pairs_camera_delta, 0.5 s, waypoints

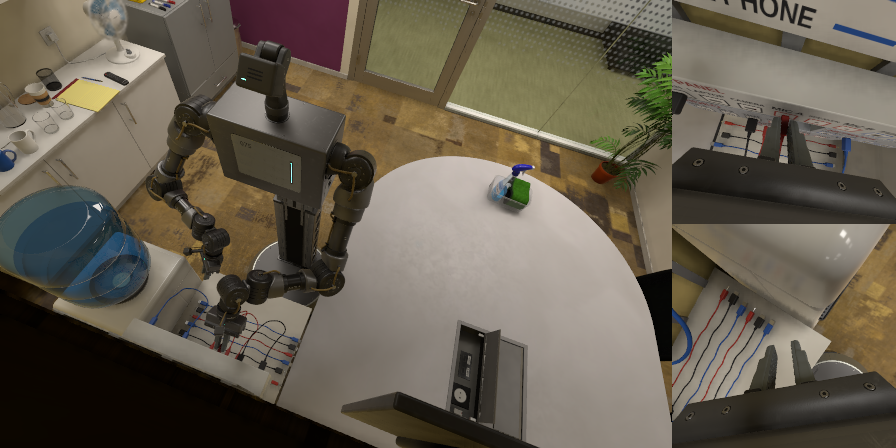R -520 199 1265, -43 68 59, -45 -73 51, 21. L -358 378 985, -29 89 35, -94 -33 8, 11. Base. Camera 2128, 11 -52 -85

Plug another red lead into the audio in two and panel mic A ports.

R: position x=+0 y=+1 z=-1 | L: position x=+0 y=-2 z=+1 rotation rx=+0.2 ry=+0.0 rz=+0.5 grip=+10 | base forward=+0 left=+0 turn_left=+0.1
